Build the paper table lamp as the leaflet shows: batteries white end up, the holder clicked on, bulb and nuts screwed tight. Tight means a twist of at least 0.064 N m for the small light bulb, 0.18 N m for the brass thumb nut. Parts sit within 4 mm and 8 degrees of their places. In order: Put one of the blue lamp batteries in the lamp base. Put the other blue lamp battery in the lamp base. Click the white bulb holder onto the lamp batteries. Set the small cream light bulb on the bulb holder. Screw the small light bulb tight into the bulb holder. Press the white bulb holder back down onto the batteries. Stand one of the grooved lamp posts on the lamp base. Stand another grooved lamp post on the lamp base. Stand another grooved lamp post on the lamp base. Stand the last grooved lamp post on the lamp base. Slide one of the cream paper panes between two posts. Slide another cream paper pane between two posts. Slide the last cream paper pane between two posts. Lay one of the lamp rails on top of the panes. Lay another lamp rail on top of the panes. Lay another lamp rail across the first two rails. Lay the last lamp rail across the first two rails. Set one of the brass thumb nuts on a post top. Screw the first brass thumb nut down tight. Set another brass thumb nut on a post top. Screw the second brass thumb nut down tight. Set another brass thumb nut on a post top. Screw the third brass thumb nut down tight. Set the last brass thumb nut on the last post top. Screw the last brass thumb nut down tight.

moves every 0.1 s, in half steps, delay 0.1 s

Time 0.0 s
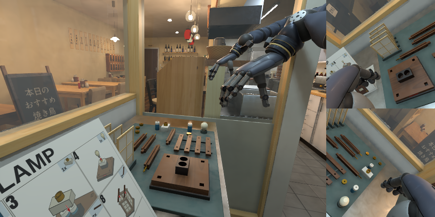C514 R577514484500600500400500505096t515488623i521606624m504606625r487607622l472604602e672439508 L553523365500600500600500495096t515512623i521394624m504394625r487393622l472396602e602496289

hold
B504500500
B514500500
B526500500
B538500500
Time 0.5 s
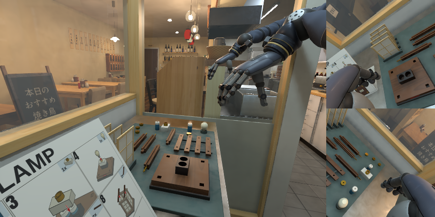C514 R574514484499600500400499505096t515488623i521606624m504606625r487607622l472604602e670439509 L551522365499600500600501495096t515512623i521394624m504394625r487393622l472396602e600496289

B549500499
B556500499
B560500499
B561500500
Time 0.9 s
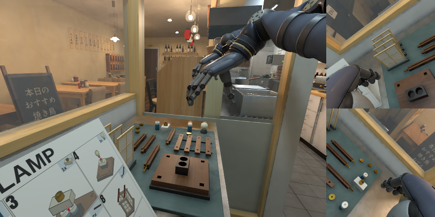C514 R551514485500600500400500505096t515488623i521606624m504606625r487607622l472604602e650439510 L527523367500600500600500495096t515512623i521394624m504394625r487393622l472396602e579496291

B559500500
B554500499
B547500499
B537500500
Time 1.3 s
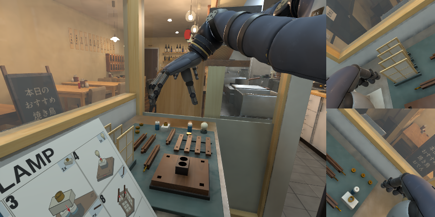C514 R525515487500600500400500505096t515488623i521606624m504606625r487607622l472604602e624439511 L501524368500600500600500495096t515512623i521394624m504394625r487393622l472396602e553496292

B524500500
B511500500
hold
hold
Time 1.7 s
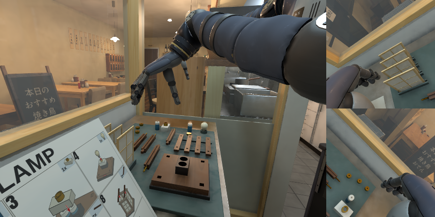C514 R516515487501600500400501505096t515488623i521606624m504606625r487607622l472604602e613439511 L492524369501600500600499495096t515512623i521394624m504394625r487393622l472396602e542496293

hold
hold
hold
hold
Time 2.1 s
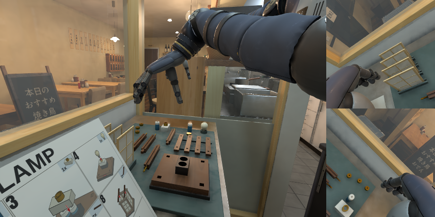C514 R517514487500600500400500505096t515488623i521606624m504606625r487607622l472604602e613439511 L493523369500600500600500495096t515512623i521394624m504394625r487393622l472396602e542496293

hold
hold
R502500499 L502500499
R500512500e500510500 L500512500e500510500
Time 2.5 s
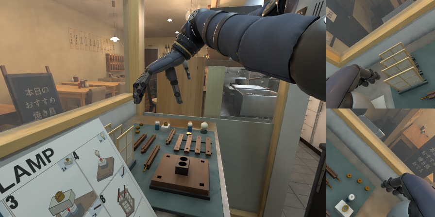C514 R517514487500600500400500505096t515488623i521606624m504606625r487607622l472604602e613439511 L494523369500600500600500495096t515512623i521394624m504394625r487393622l472396602e542496293

R498526501e500526500 L498526501e500526500
R498536501e500538500 L498538501e500538500
R500546500e498544501 L500546500e502544499
R502552499e496546502 L502552499e504546498
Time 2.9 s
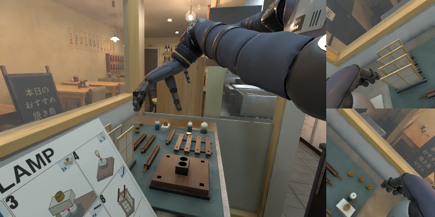C514 R517521487500600500400500505096t515488623i521606624m504606625r487607622l472604602e613444511 L493530369500600500600500495096t515512623i521394624m504394625r487393622l472396602e542501293

R502546499e498544501 L502546499e502544499
R500540500e500540500 L499540498e500542500
R500540500e500542500 L497540499e500542500
R500540500e500542500 L500542500e500540500
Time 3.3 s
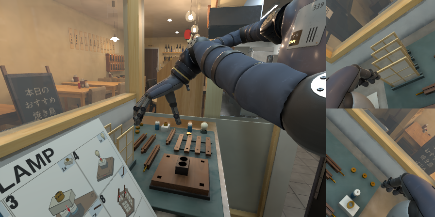C514 R517531487500600500400500505096t515488623i521606624m504606625r487607622l472604602e612454511 L493540369500600500600500495096t515512623i521394624m504394625r487393622l472396602e542511292

R499538498e500540500 L501538502e500540500
R500538500e500538500 L500538500e500540500
R502540499e500540500 L500540500e500540500
R500540500e500540500 L502540499e500540500
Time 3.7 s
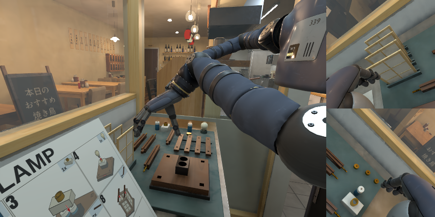C514 R517540487500600500400500505096t515488623i521606624m504606625r487607622l472604602e612463511 L493549369500600500600500495096t515512623i521394624m504394625r487393622l472396602e542520293

R499536498e500538500 L500534500e498538501
R500526500e504534498 L500526500e496534500
L500512500e496518500
hold
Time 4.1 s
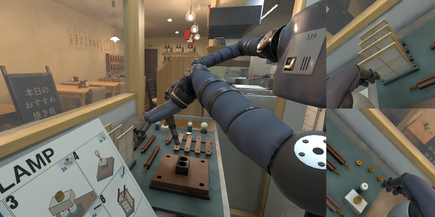C514 R517547487500600500400500505096t515488623i521606624m504606625r487607622l472604602e613471511 L493556369500600500600500495096t515512623i521394624m504394625r487393622l472396602e542528293

hold
hold
hold
R500502500
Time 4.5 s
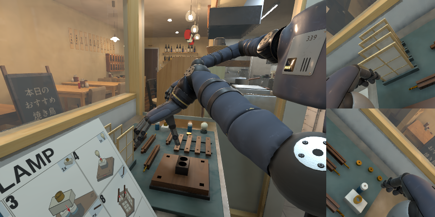C514 R517547487500600500400500505096t515488623i521606624m504606625r487607622l472604602e613471511 L493556369500600500600500495096t515512623i521394624m504394625r487393622l472396602e542529293

hold
Ri501500500m501500500r500484501l500495502
Ri502500500r500456492l502471507
Ri502500500m502500500r502438465l506443491
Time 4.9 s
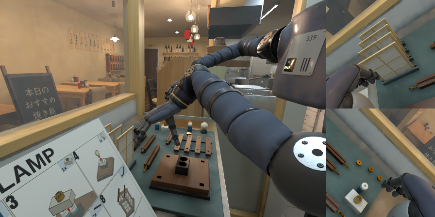C514 R517547487500600500400500505096t515488623i522605624m504606625r487596623l472600604e613471511 L493556369500600500600500495096t515512623i521394624m504394625r487393622l472396602e542529293

Rr503454448l507443463
Rl504469455
Rl501493468
Rl500500490
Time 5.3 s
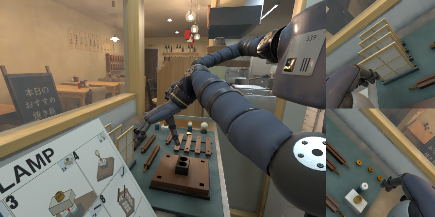C514 R517547487500600500400500505096t515488623i523606624m506606625r490540572l478539567e613471511 L493556369500600500600500495096t515512623i521394624m504394625r487393622l472396602e542529293

Rr500500496l501500495
R498500496
R497502488500498500500l500500498
R494506476500494500500
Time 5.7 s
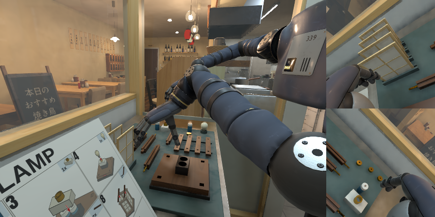C514 R517547487500600500400500505096t515488623i523606624m506606625r490540567l479539560e613472511 L493556369500600500600500495096t515512623i521394624m504394625r487393622l472396602e542529293

R493508466499492498500
R490510454499490498500
R489510446500490500500
R490512439498490501500
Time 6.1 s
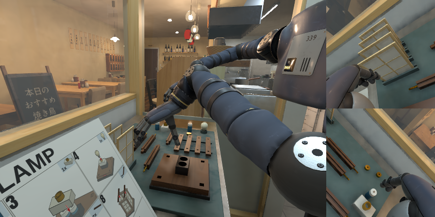C514 R515549478501600500400501498096t515488623i523606624m506606625r490540567l479539560e610477512 L493556369500600500600500495096t515512623i521394624m504394625r487393622l472396602e542529293

R494512437496490502500e481554497 Le500500500
R498510437496492502500e489566494
R504510439496496502500e496580491
R506506454495500504500e504578485
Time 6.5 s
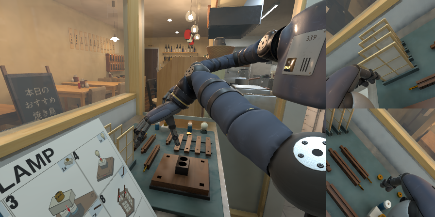C514 R514552464500600497400500492096t515488623i523606624m506606625r490540567l479539560e605488511 L493556369500600500600500495096t515512623i521394624m504394625r487393622l472396602e542529293

R509502470495504504500e516576482
R515504485495510502500e528574479
R522504501496516502500e537570475
R527504516498522501500e547566473
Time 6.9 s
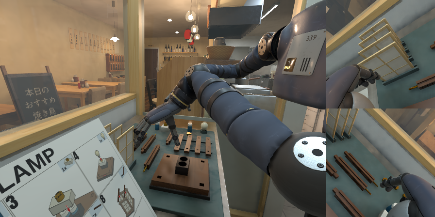C514 R516552459497600494400497498096t515488623i523606624m506606625r490540567l479539560e609505507 L493556369500600500600500495096t515512623i521394624m504394625r487393622l472396602e542529293

R533504529500524500500e552558470
R538506542502526499500e556548468
R543506548504526498500e559536469
R546506550505526496500e555528471
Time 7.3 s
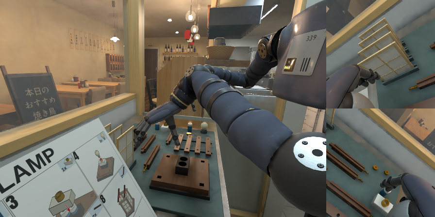C514 R524554467496600494401497517096t515488623i523606624m506606625r490540567l479539560e621518501 L493556369500600500600500495096t515512623i521394624m504394625r487393622l472396602e542529293

R545506548506526495500e548520474
R541504543506522495500e540514478
R535502535505516496500
R527502525503512497500
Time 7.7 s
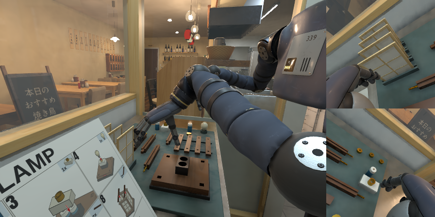C514 R534555477498600499406499534096t515488623i523606624m506606625r490540567l479539560e632523495 L493556369500600500600500495096t515512623i521394624m504394625r487393622l472396602e542529293

R515502515503508497500
hold
R500500500
hold
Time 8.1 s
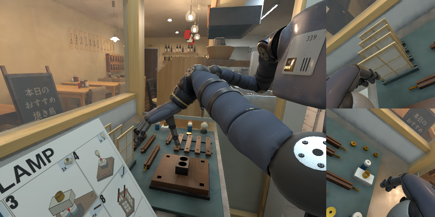C514 R537555480500600500408500539096t515488623i523606624m506606625r490540567l479539560e636523493 L493556369500600500600500495096t515512623i521394624m504394625r487393622l472396602e542529293

hold
R502522499t500507501i500489501m500492500 L507478482500512500500
R500546500t500512501i500485501m500488500 L512454462500524500500
R501550497t500512501i501487500m500488500 L514438448500530500500
R501544497t500512500i501489500m500488500 L516432443500534500500
